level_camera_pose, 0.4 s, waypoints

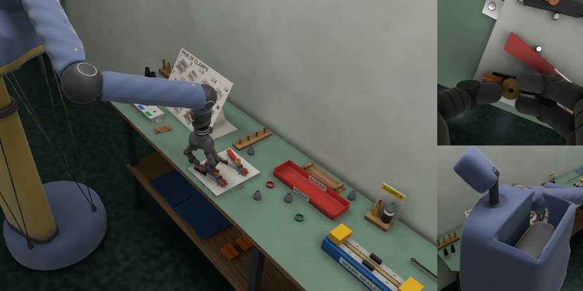R -43 1126 1260, 0 100 1, 86 0 -50, 15, tips 0 -20 158, 15 16 160, -15 17 159. Base. Camera 1163, 2 63 78, 100 -2 0
R489782565500600501586500450015t500500500i500500500m500500500 B500500500

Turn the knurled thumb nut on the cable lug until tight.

R489782565499600501599501486020t500499501i500504501m500503501
